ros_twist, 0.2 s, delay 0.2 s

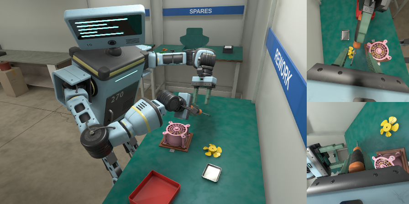R 519 48 244, 21 79 -58, 11 -61 -78, 29. L 521 110 263, 12 -55 -83, -97 11 -21, 55. Base. Camera 853 -707 751, -53 69 -49, 81 58 -6

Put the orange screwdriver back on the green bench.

right_twist: {linear: {x: 0.007, y: -0.001, z: -0.005}, angular: {x: 0.00, y: 0.00, z: 0.00}}
right_gripper: {position: 0.000}
left_twist: {linear: {x: 0.000, y: 0.000, z: 0.000}, angular: {x: 0.00, y: 0.00, z: 0.00}}
left_gripper: {position: 0.055}
cmd_vel: {linear: {x: 0.000, y: 0.000}, angular: {z: 0.00}}
